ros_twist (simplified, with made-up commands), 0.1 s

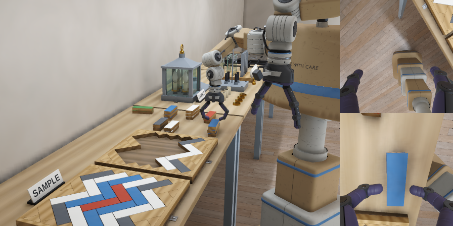R 70 -499 67, 0 1 -100, -63 78 1, 46, tips 0 -32 130, 0 31 131. L 441 167 330, 0 0 -100, 0 -100 0, 126, tips 0 75 146, 0 -74 147. Base. Camera 1218 794 638, -54 -79 -30, -82 57 -1

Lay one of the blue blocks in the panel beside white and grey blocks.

right_twist: {linear: {x: 0.000, y: -0.001, z: -0.052}, angular: {x: 0.00, y: 0.00, z: 0.00}}
right_gripper: {position: 0.046}
right_thumb: {thumb_x: 0.000, thumb_y: 0.000, thumb_z: 0.000}
right_index: {index_x: 0.000, index_y: 0.000, index_z: 0.000}
left_twist: {linear: {x: -0.003, y: 0.002, z: 0.001}, angular: {x: 0.00, y: 0.00, z: 0.00}}
left_gripper: {position: 0.126}
left_thumb: {thumb_x: 0.000, thumb_y: 0.000, thumb_z: 0.000}
left_index: {index_x: 0.000, index_y: 0.000, index_z: 0.000}
cmd_vel: {linear: {x: 0.000, y: 0.000}, angular: {z: 0.00}}
